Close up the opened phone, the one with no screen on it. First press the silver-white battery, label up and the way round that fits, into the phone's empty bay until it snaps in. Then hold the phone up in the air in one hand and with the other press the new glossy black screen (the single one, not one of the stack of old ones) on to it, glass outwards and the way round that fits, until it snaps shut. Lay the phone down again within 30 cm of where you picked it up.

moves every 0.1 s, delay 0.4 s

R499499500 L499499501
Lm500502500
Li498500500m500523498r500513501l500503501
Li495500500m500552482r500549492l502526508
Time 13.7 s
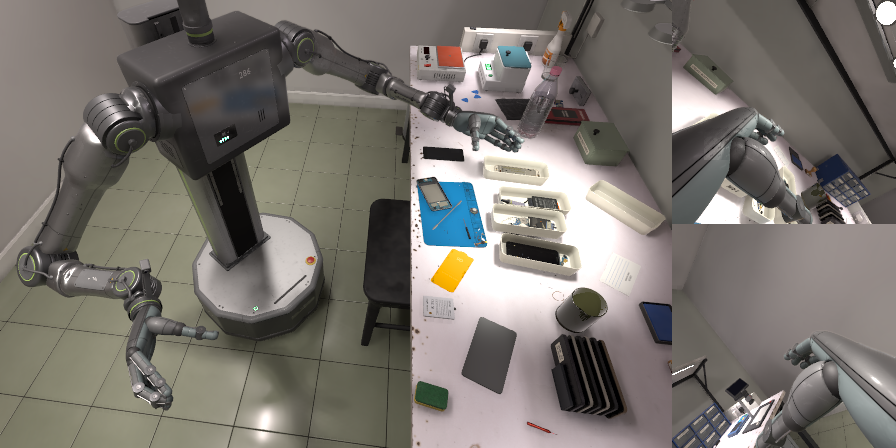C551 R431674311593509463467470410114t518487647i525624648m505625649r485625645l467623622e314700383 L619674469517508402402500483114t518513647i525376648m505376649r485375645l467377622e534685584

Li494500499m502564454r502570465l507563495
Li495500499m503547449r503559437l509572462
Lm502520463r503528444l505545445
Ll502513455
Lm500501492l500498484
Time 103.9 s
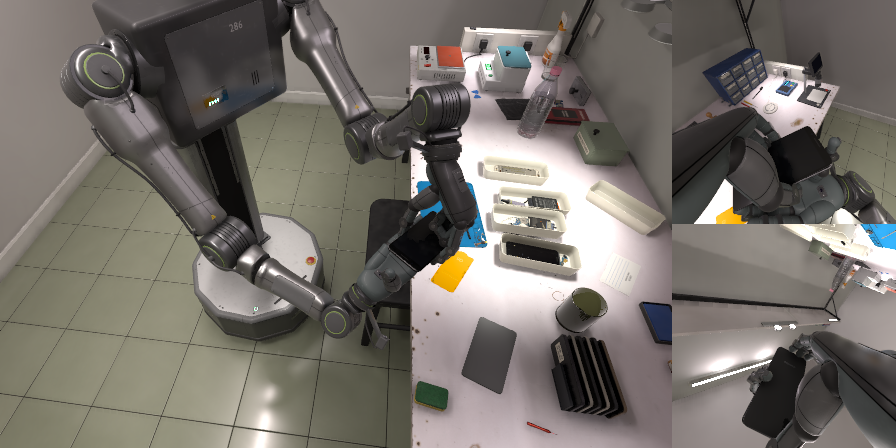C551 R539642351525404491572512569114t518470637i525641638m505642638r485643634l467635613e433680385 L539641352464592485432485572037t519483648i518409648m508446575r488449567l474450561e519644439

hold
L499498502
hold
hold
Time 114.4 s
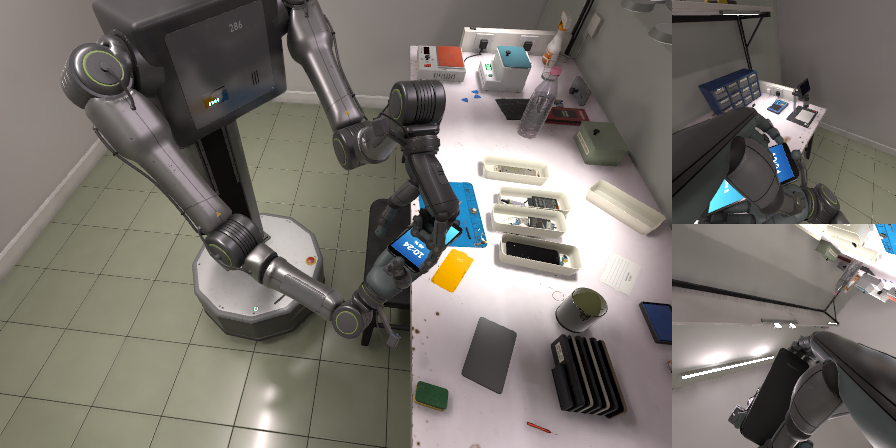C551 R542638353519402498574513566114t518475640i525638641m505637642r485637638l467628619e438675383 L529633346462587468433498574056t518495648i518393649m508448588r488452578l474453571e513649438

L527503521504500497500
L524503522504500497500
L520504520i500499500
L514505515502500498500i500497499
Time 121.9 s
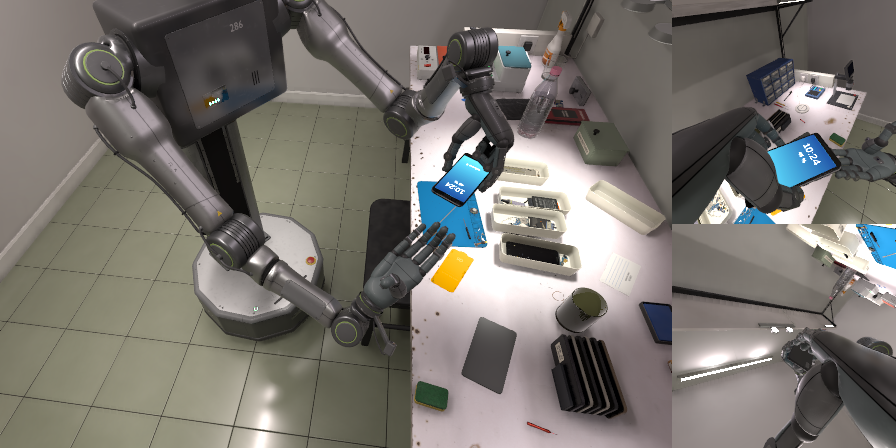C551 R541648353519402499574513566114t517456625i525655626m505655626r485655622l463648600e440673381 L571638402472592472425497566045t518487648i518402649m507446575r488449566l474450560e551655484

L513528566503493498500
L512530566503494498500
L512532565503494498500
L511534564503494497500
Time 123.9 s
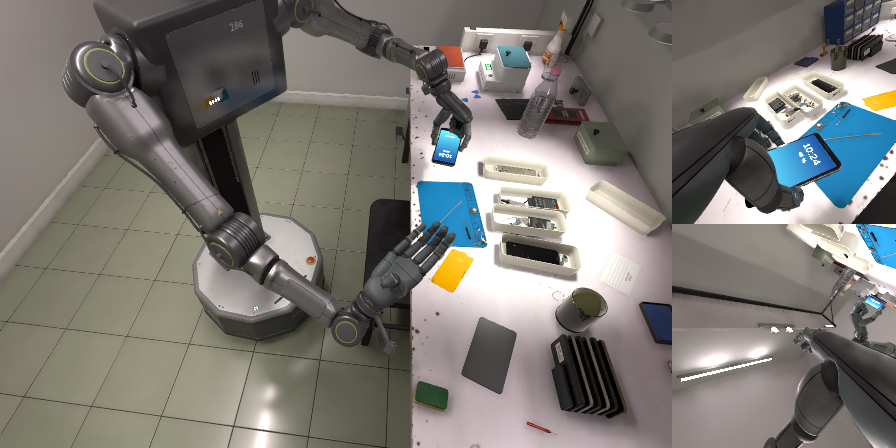C551 R541648353519402499574514566114t517456625i525655626m505655626r485655622l463648600e440673381 L592695495491597478407500537045t518487648i518402649m507446575r488449566l474450560e529651593

L504535524
L502527514
L500520507
L499514503
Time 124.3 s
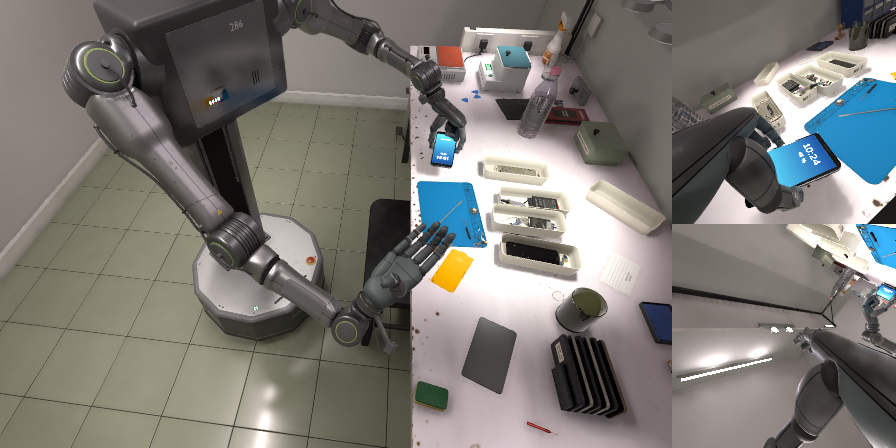C551 R541648353519402499574514566114t517456625i525655626m505655626r485655622l463648600e440673381 L595710509495598480405501532045t518487648i518402649m507446575r488449566l474450560e521653599

L498510501
L499507500
L499505500
L499503500
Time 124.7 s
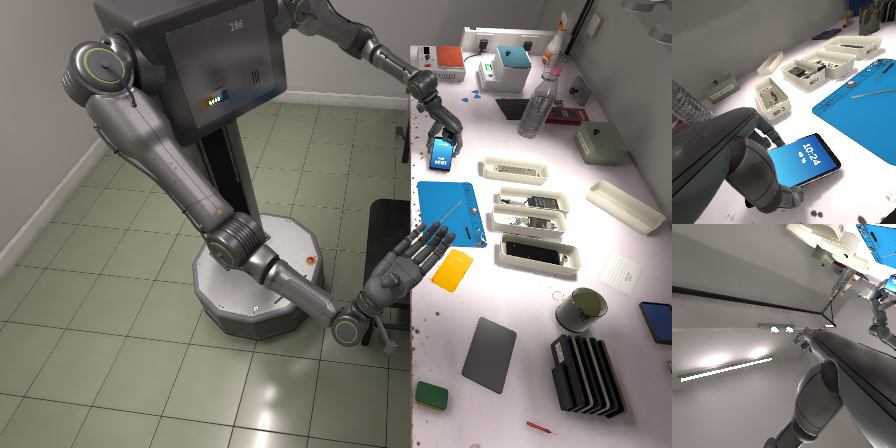C551 R541648353519402499574513566114t517456625i525655626m505655626r485655622l463648600e440673381 L596720514496598481405502530045t518487648i518402649m507446575r488449566l474450560e517657598

hold
L498500500
hold
hold
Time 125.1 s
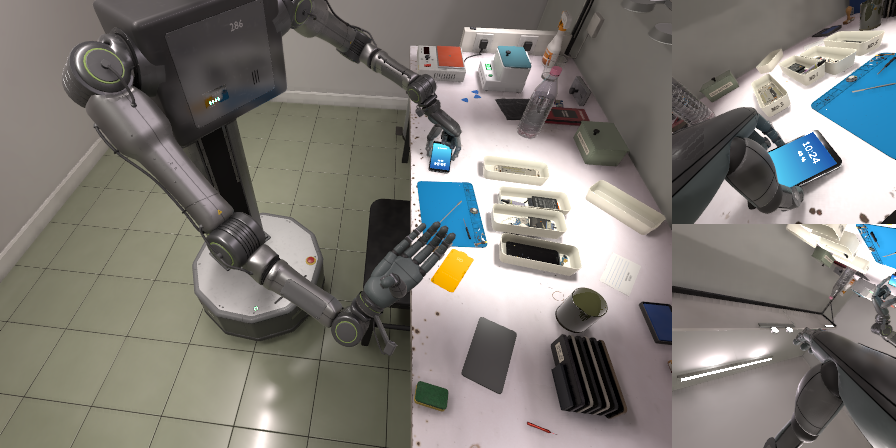C551 R541648353519402499574513566114t517456625i525655626m505655626r485655622l463648600e440673381 L596722514496598481405502530045t518487648i518402649m507446575r488449566l474450560e516659597

L499500500
hold
R498499499
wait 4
Lt501490499i501510499
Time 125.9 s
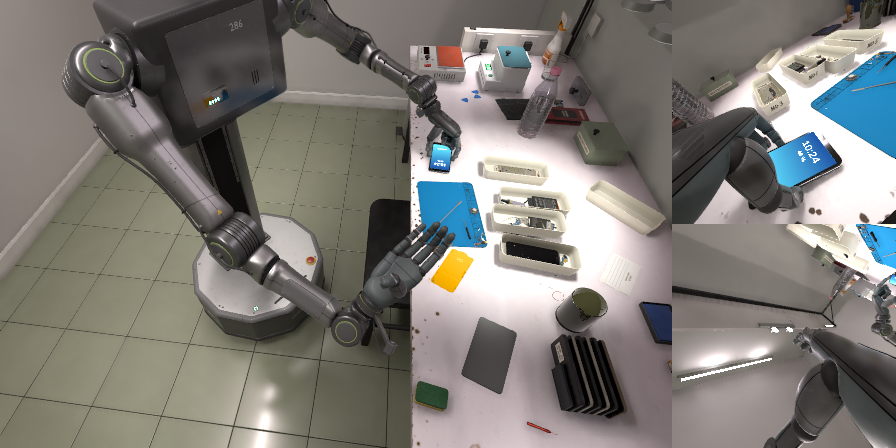C551 R541648353519402499574513566114t517456625i525655626m505655626r485655622l463648600e440673381 L596722514495598481405501530045t518487648i518402649m507446575r488449566l474450560e516659596

L498500500t499500500i500501500
Lt500501500i500499500
Lt500501500
Lt500501500i500501500
Lt500502500i501500500
Lt500507500i500496500m500500501r500500501l500500501
Lt500510500i500492500m500501506r500501502l500501502
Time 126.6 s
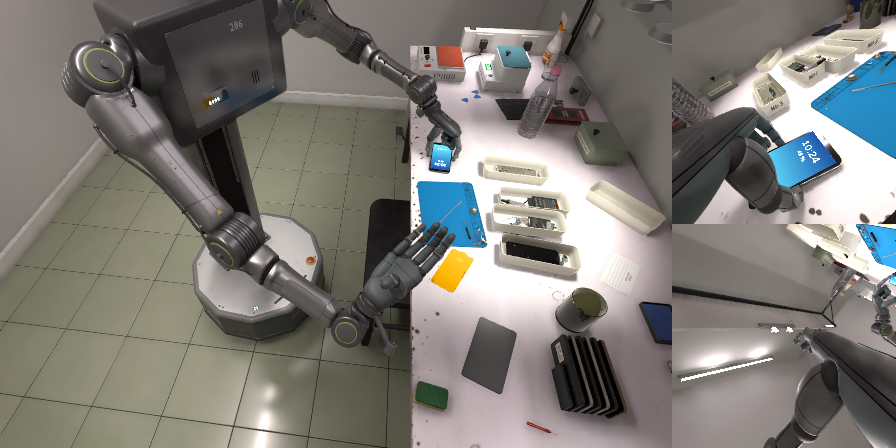C551 R541648353519402499574513566114t517456625i525655626m505655626r485655622l463648600e440673381 L596722514496598481405502530047t517488648i518400649m507446575r488449566l474450560e516659596

Lt501511500m500502509r500503507l501503506
Lt500508500i500497500m500502509r500502504l501503508
Lm500500506r500502508l501501504
Li500501500m500500504l500500502
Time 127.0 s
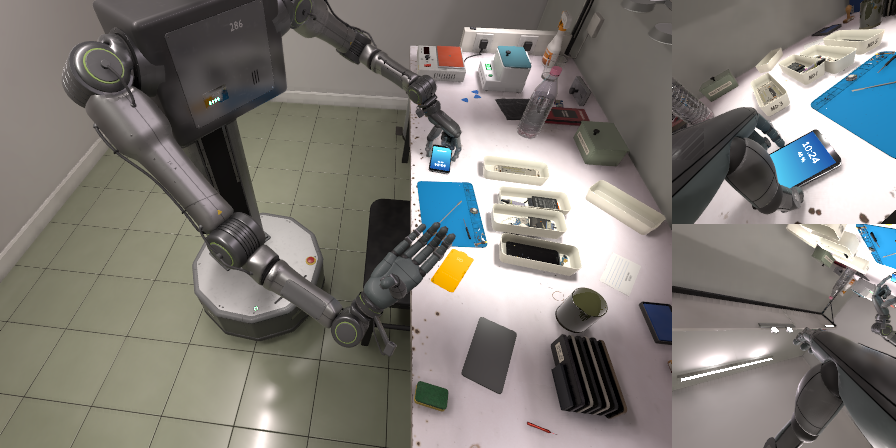C551 R541648353519402499574513566114t517456625i525655626m505655626r485655622l463648600e440673381 L596722514496598481405502530051t518491648i518398649m507446576r488449567l474450560e516660596

Lt499500500m500500503r500501505l500500502
L498500501t499499500l501501503
L498499501t499498500r500500502l501501503
L498497501t499497500
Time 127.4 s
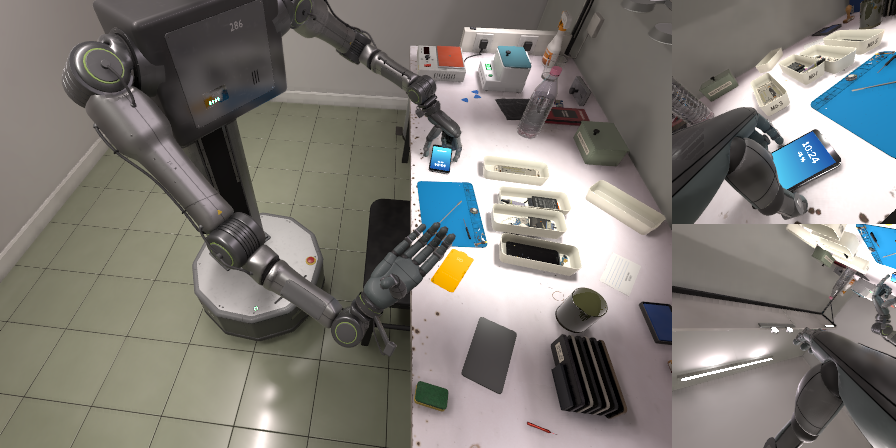C551 R541648353519402499574513566114t517456625i525655626m505655626r485655622l463648600e440673381 L596722514496598481405502530061t518500648i518393649m507448586r488452576l474453567e516660596

L499494500
L499490500t499497500
L499485501t500498500
L500481503
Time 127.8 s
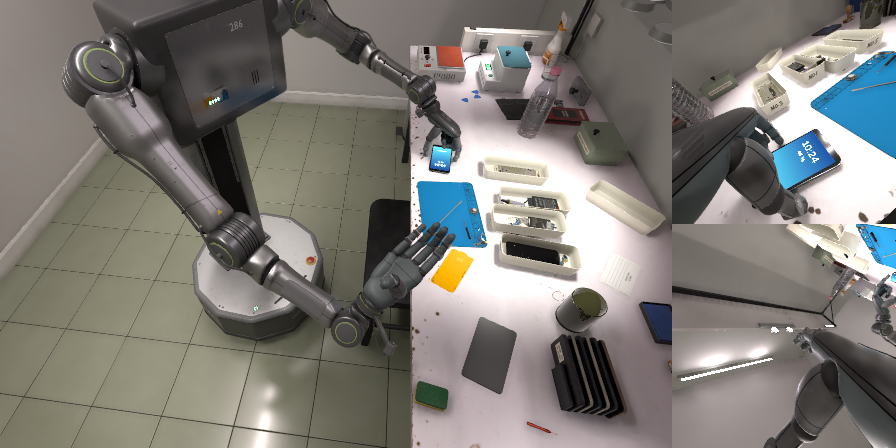C551 R541648353519402499574513566114t517456625i525655626m505655626r485655622l463648600e440673381 L596722514496598481405502530060t518499648i518393649m507448588r488452578l475454570e516659597

L502471508
L505460516
L508451525
L509447531
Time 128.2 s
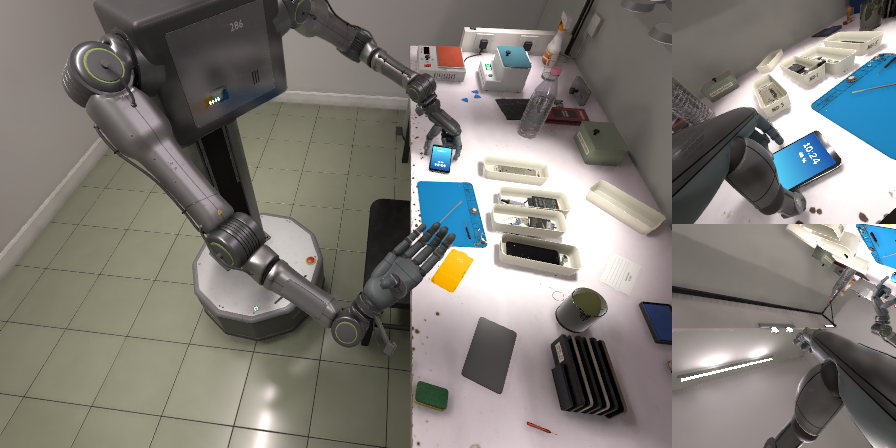C551 R541648353519402499574513566114t517456625i525655626m505655626r485655622l463648600e440673381 L596720515496598481405502530057t517496648i518393649m507448588r488452579l475454571e517656598

L509450532
L507459527
L504471518
L502483510
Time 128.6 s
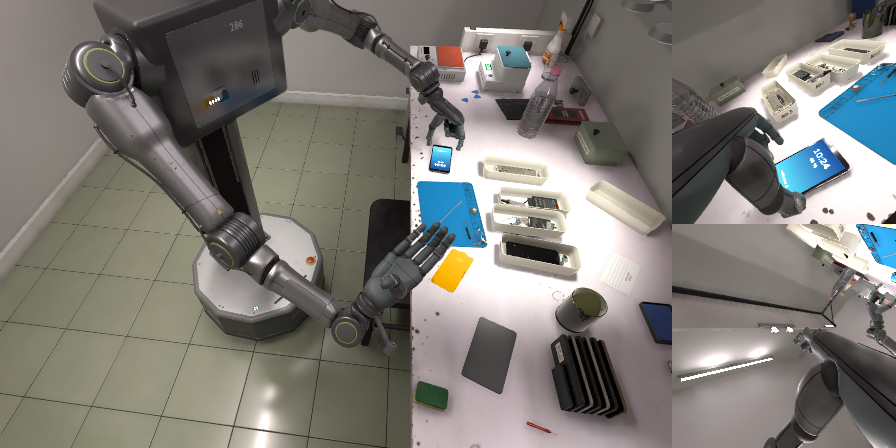C551 R541648353519402499574513566114t517456625i525655626m505655626r485655622l463648600e440673381 L598708520496598481405502530057t517495648i518393649m507448588r488452579l475454571e523638607

hold
hold
R498498501
hold
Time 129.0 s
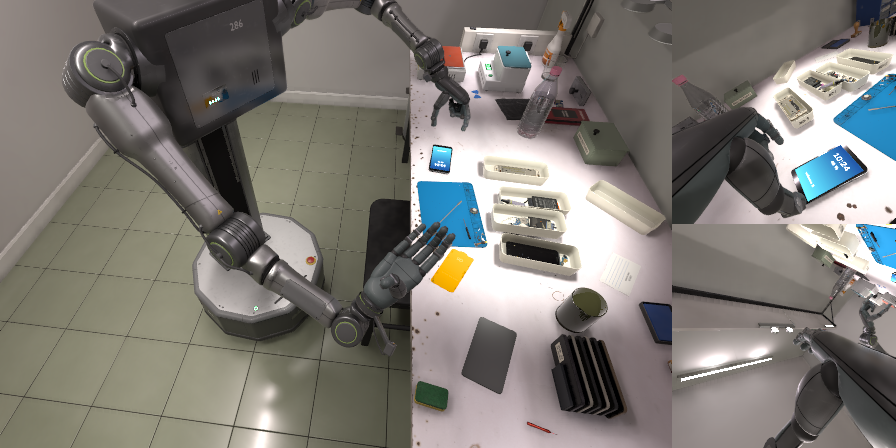C551 R541648353519402499574513566114t517456625i525655626m505655626r485655622l463648600e440673381 L601696528496598481405502530057t517495648i518393649m507448588r488452579l475454571e527616611

hold
L498498500
hold
hold
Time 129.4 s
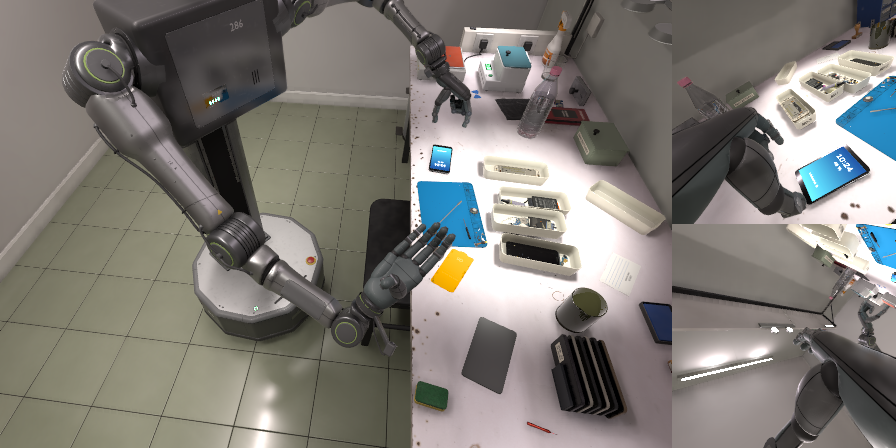C551 R541648353519402499574513566114t517456625i525655626m505655626r485655622l463648600e440673381 L601695528496598481405502530057t517495648i518393649m507448588r488452579l475454571e528615611

hold
hold
hold
hold
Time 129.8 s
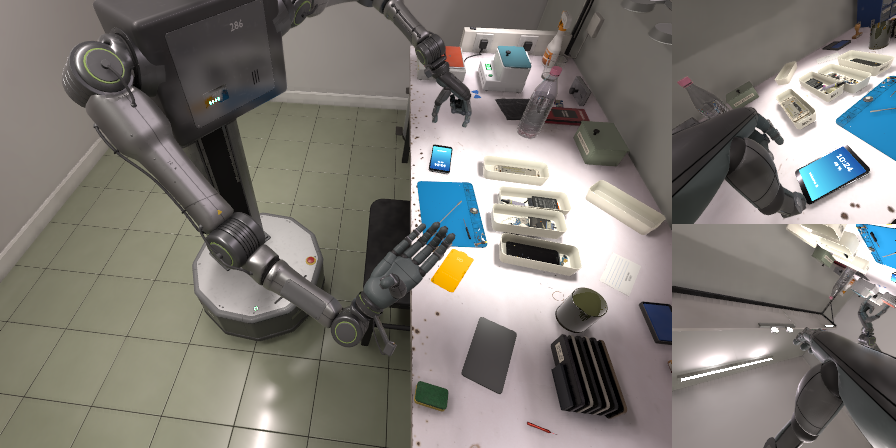C551 R541648353519402499574513566114t517456625i525655626m505655626r485655622l463648600e440673381 L601695528496598481405502530057t517495648i518393649m507448588r488452579l475454571e528615611

hold
hold
hold
hold
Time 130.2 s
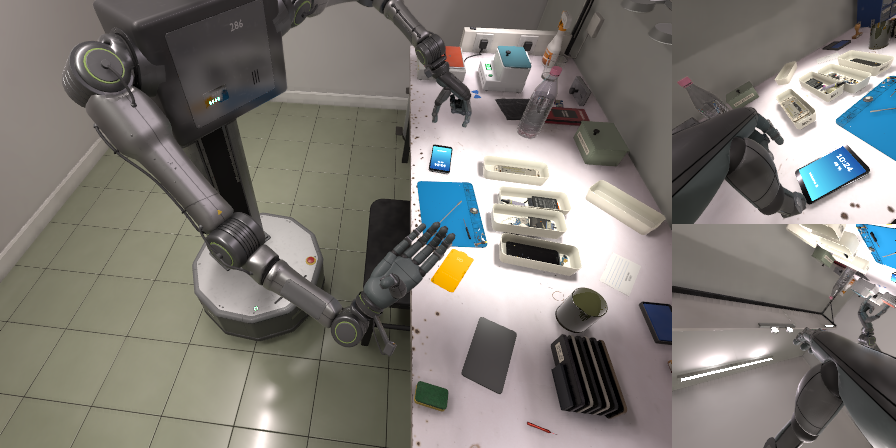C551 R541648353519402499574513566114t517456625i525655626m505655626r485655622l463648600e440673381 L601695528496598481405502530057t517495648i518393649m507448588r488452579l475454571e528615611

done
